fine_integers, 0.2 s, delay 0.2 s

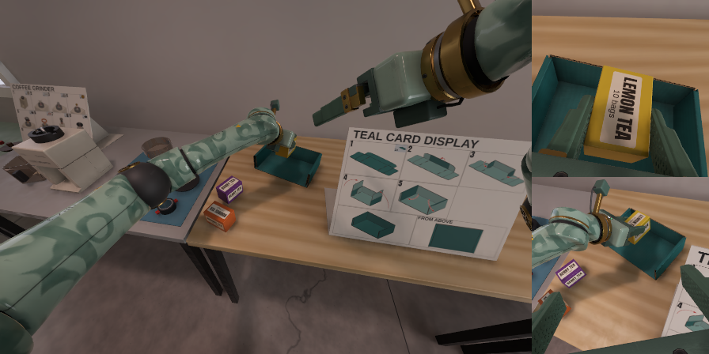R 497 -83 355, 66 39 -64, 51 -86 0, 110. L 752 25 129, 71 -29 -64, -36 -93 2, 49. Base. Head 9 43. Camera 193 12 476, 72 11 -68, 15 -99 0
49657,-8345,35523,-25661,-7054,-11936,10952,75206,2489,12883,26515,-4858,12393,4890,0,0,0,1493,7511

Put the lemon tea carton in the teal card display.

49633,-8325,35531,-25645,-7060,-11935,10952,75524,1697,12898,26516,-4792,12515,4505,-2,-4,-1,1482,7504
